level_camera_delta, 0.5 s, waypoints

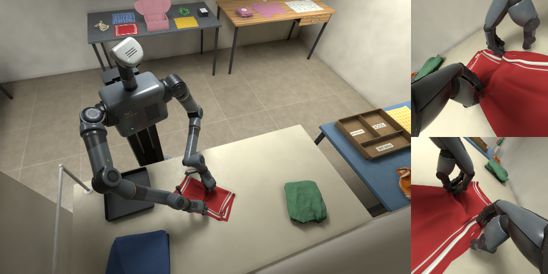R -1 1218 362, 2 100 0, 100 -2 5, 45, tips 16 16 124, 26 78 125, 6 78 124, -15 78 121. L 58 1229 493, 2 100 -3, -71 3 71, 0, tips 18 -45 121, 25 -60 125, 6 -59 125, -13 -52 121. Base. Camera 1252, 3 81 59, 100 -4 0

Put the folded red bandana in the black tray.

R502503502501499500508t500495500i500505500m500505500r500505500 L500500500502500500500t505471483i498524489m500511494r500499500 B500500500
